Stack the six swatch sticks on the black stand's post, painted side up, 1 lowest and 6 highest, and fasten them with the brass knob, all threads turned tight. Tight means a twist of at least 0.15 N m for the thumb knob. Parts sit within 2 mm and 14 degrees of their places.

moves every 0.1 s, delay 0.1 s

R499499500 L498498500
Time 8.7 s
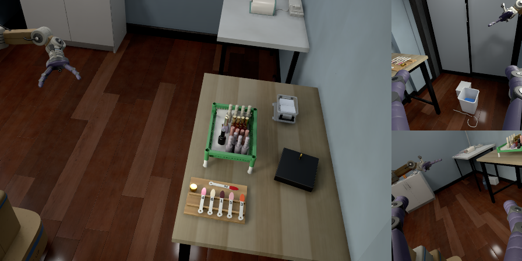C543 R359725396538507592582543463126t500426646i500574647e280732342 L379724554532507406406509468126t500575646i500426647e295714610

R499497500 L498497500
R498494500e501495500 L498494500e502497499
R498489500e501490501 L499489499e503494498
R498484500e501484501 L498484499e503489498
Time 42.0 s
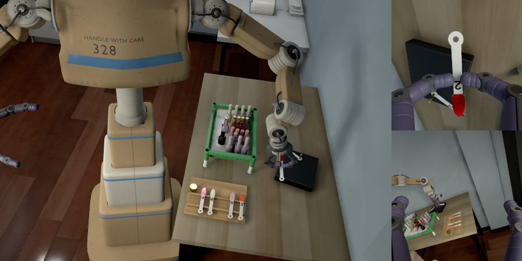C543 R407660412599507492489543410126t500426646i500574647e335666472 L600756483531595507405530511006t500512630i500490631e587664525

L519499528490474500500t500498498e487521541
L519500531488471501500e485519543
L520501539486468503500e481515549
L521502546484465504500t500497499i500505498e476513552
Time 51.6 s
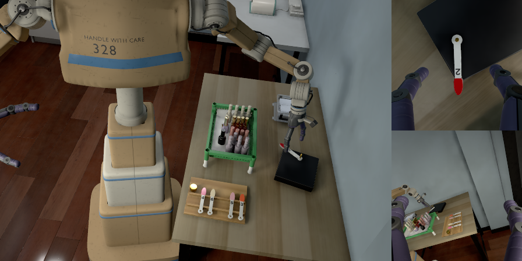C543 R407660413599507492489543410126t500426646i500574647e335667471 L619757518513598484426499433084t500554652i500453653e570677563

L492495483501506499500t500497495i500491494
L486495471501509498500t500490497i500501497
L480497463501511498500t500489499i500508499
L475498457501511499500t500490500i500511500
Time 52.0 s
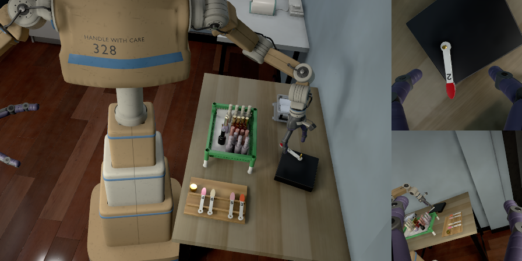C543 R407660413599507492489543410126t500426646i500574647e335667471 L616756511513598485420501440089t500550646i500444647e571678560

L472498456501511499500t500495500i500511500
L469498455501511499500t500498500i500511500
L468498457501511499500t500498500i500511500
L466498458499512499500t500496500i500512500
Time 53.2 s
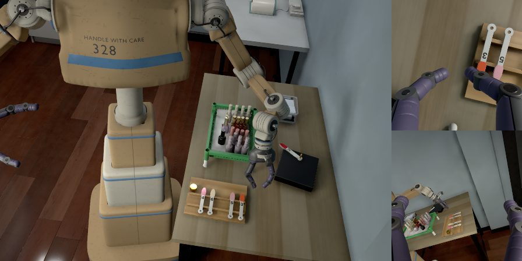C543 R407660412599507492489543410126t500426646i500574647e335667472 L573756458503592460401498489020t500518646i500482647e561692541

L474525486486513501500t500499500i500501500
L487525494485513499500
L496520500486511498500t500501501i500496501e497499510
L501511502491506499500
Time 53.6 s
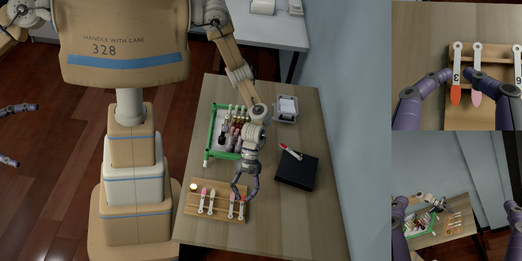C543 R407660412599507492489543410126t500426646i500574647e335667471 L561765451493582444400498508014t500517646i500486646e554695544

L502504503496502500500
L501500502
hold
hold
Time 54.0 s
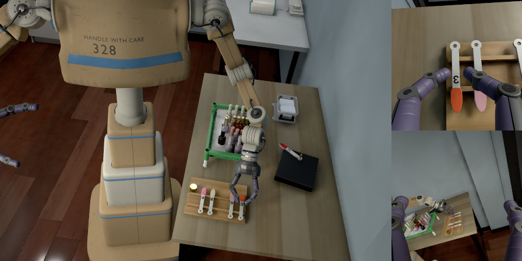C543 R407660412599507492489543410126t500426646i500574647e335666472 L561768451491578438401499514016t500517646i500484647e554695546

hold
L501499501
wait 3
L500508500499500499500
L500516499
L500515499
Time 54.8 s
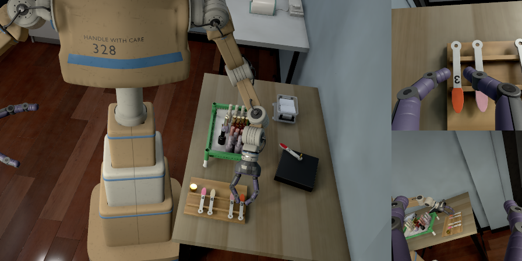C543 R407660412599507492489543410126t500426646i500574647e335666472 L561769451491577437401500514016t500517646i500484647e554695545

L500509499
L500504500
hold
hold
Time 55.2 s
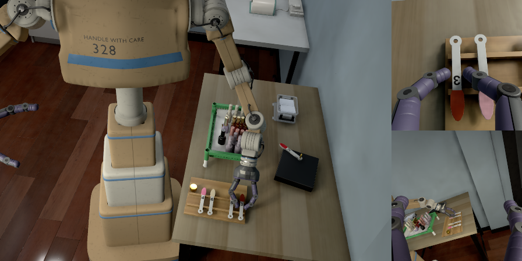C543 R407660412599507492489543410126t500426646i500574647e335666472 L561774450491577437401500514016t500516646i500484647e553696543

Lt500495500i500505500
hold
Lt500495500i500505500
Lt500499500i500501500
Lt500495498i500508497
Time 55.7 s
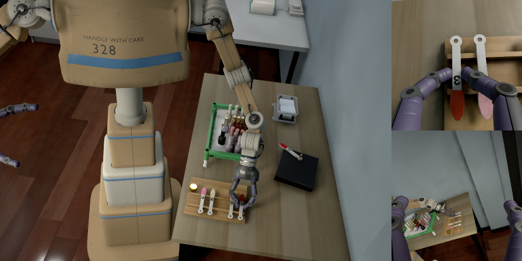C543 R407660412599507492489543410126t500426646i500574647e335666471 L561774450491577437401500514010t500513646i500487647e553696543

Lt500490495i500515493
Lt500486494i500519491
hold
L501495501
L501486501
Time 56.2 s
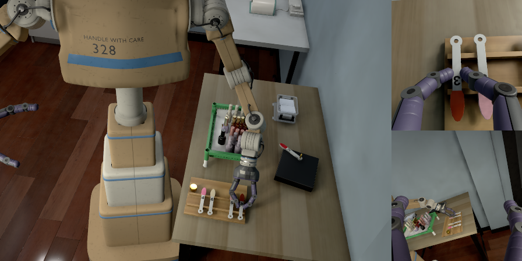C543 R407660412599507492489543410126t500426646i500574647e335666471 L561774450491577437401500514007t500512646i500489646e553696543

L506476504499497500500t500492497i500513495
L515472511499492500500t500495498i500508497
L526474518500488500500
L534484524500487500500t500493497i500510496
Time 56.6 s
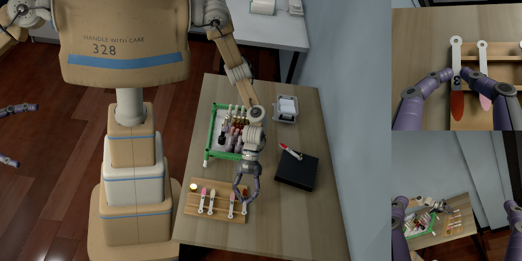C543 R407660412599507492490543410126t500426646i500574647e335666472 L564766452495577436400501509007t500512646i500488646e554694549

L539492529500487500500t500491497i500512495
L540495532500487500500t500490496i500514494
L538495534499487500500t500494498i500508497
L537496535500486500500
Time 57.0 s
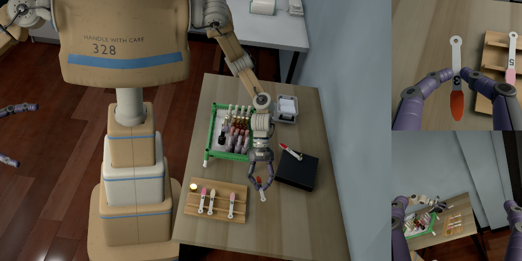C543 R407660412599507492489543410126t500426646i500574647e335666471 L580761464507577437401500490007t500512646i500488646e555691558

L535496536500486500500e500490520
L533496538500487500500
L532496540500487500500
L530495541500487500500
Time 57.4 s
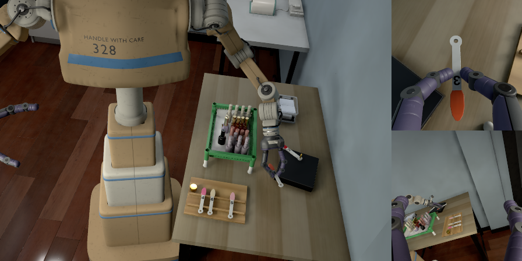C543 R407660412599507492489543410126t500426646i500574647e335666471 L595760480519577439405500470008t500512646i500488647e554686567

L529495541500487500500
L527495542500487500500
L526496544500486499500
L523497545501486499500
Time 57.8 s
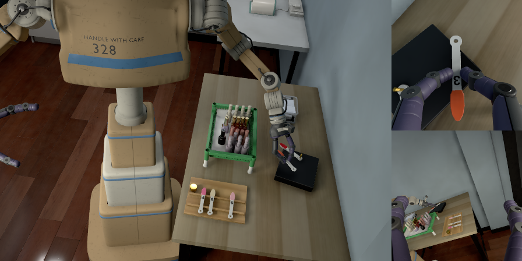C543 R407660413599507492489543410126t500426646i500574647e335666471 L607758497530577444412499453008t500512646i500488647e552682575

L520499542500487500500
L517504538500487500500
L511508526500489500500
L505510513
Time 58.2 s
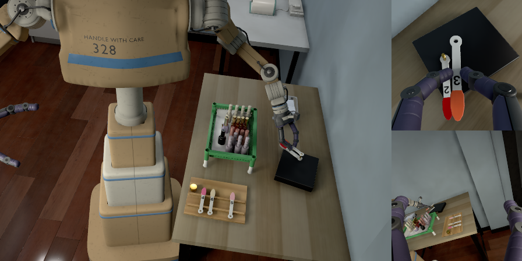C543 R407660413599507492489543410126t500426646i500574647e335666471 L616758516540577451423500436008t500512646i500488647e547680580

L502509505
L500504502501500499500
hold
hold
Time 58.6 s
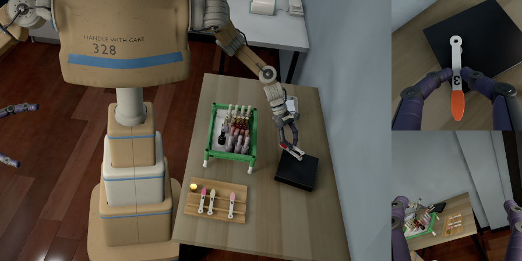C543 R407660412599507492489543410126t500426646i500574647e335666471 L617762519543577453426500433008t500512646i500488647e546682579

hold
hold
L500499500
L500499499
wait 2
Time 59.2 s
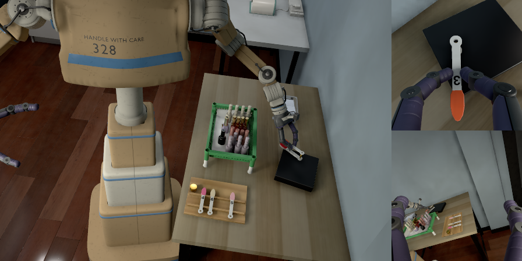C543 R407660413599507492489543410126t500426646i500574647e335666471 L617762519543577454426501433008t500512646i500488647e546682579

hold
L500500501
L500501501
L500502501
L499502501
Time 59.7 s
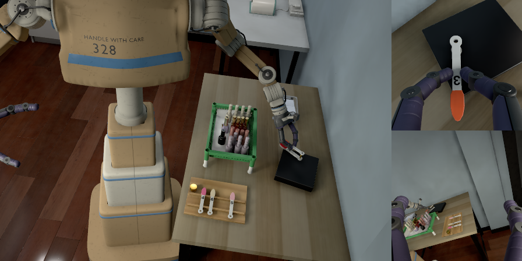C543 R407660413599507492489543410126t500426646i500574647e335666471 L617762519543577453426501433008t500512646i500488647e546682579

L499502501
L500503502
hold
hold
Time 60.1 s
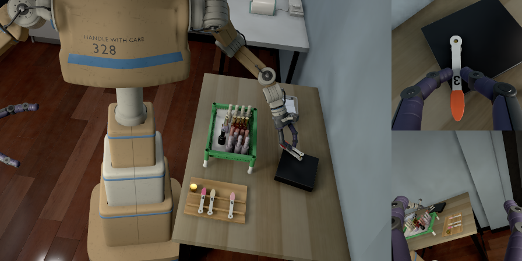C543 R407660413599507492489543410126t500426646i500574647e335666471 L617764519543577454426501432008t500512646i500488647e546682578

hold
L499506500t500497499i500504499
L499512500t500501500i500501500
L500511501t500502500i500498500e504502495
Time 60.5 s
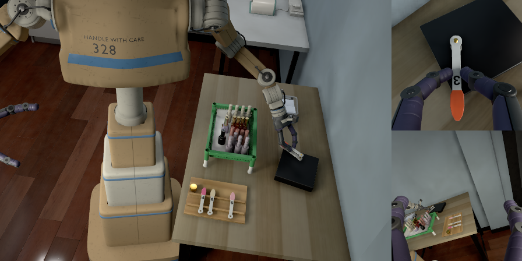C543 R407660413599507492489543410126t500426646i500574647e335666471 L617766519543577453426500433008t500512646i500488647e546683577

L501505501t500504500i500496500
hold
L499498501
L499490501
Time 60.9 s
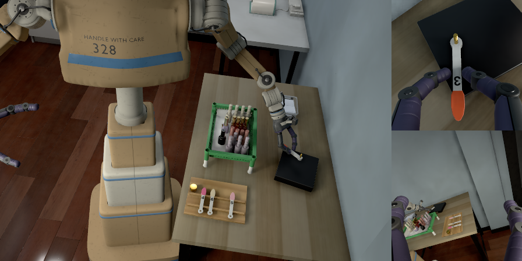C543 R407660413599507492489543410126t500426646i500574647e335666471 L617768519543577453426501433015t500516646i500484647e547683576

L499482500
L496475491500502500500
L492474480500504500500
L485482465500508500500
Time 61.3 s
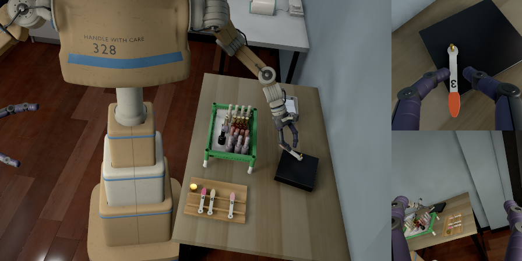C543 R407660413599507492489543410126t500426646i500574647e335666471 L616760516542577453425501434016t500517646i500484647e546681579

L478492453499510500500
L473499448499511501500
L470501449500512501500
L466502452500512500500e504512481
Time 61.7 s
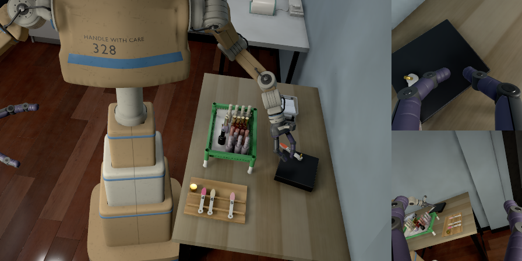C543 R407660412599507492489543410126t500426646i500574647e335666471 L607758496535578447416500445016t500517646i500484647e548684575

L462502454500512500500e501512481
L459502458499511500500e497512482
L456503462499511500500
L452503465499512500500
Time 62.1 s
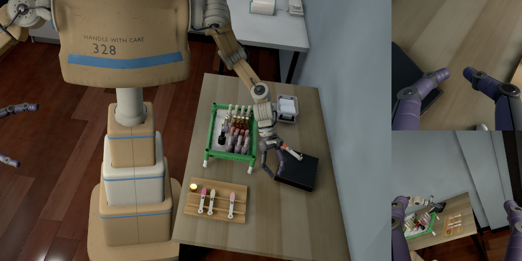C543 R407660412599507492489543410126t500426646i500574647e335666471 L590759476526577442408500460017t500517646i500484647e549689567

L450504469500512500500
L448503474500512500500
L445503478500511501500
L443503484500511501500
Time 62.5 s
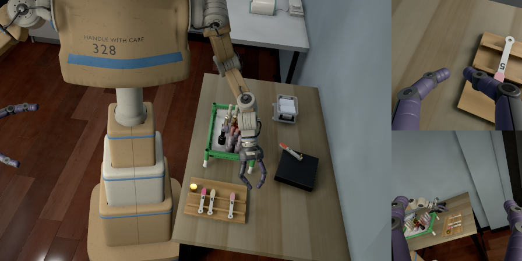C543 R407660412599507492489543410126t500426646i500574647e335666471 L568761462515577439403501477017t500517646i500484647e543695560

L443502488499512500500e484506495
L442503492499512500500e484505498
L443503496500511501500e482505498
L449504499500511501500e485504498
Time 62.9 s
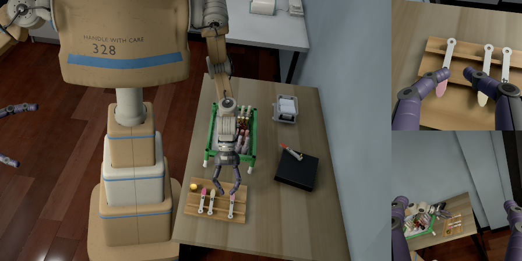C543 R407660412599507492489543410126t500426646i500574647e335666471 L543763456505577437400501494017t500517646i500484647e536698558

L457506501500512500500
L469509502500512500500
L483510502500511501500
L494506501500507501500
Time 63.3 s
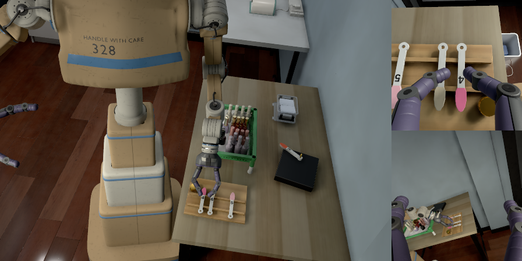C543 R407660412599507492489543410126t500426646i500574647e335667471 L526766456494578437401501510017t500517646i500484647e531699557

hold
L500499502
hold
L501500501
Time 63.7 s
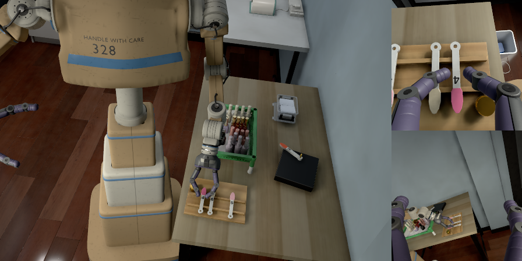C543 R407660412599507492489543410126t500426646i500574647e335667471 L525768456491578438401500514017t500517646i500484647e532699556

L501508500499500500500
L501515499
L501514499
L500509499
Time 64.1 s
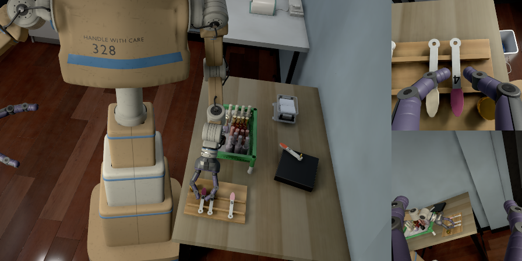C543 R407660412599507492489543410126t500426646i500574647e335667471 L525772455491577437401500514017t500517646i500484647e532699555

L500504500
L501501501
hold
L501500501500499500500
hold
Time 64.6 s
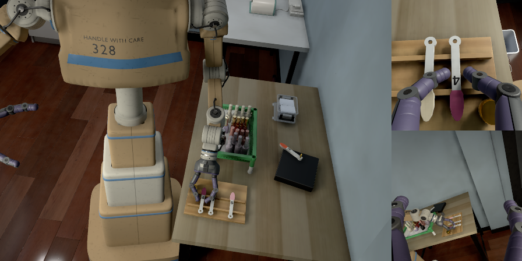C543 R407660412599507492489543410126t500426646i500574647e335667471 L525774455491577437401500515017t500517646i500484647e532700553

hold
Lt500494500i500506500
hold
Lt500494500i500506500
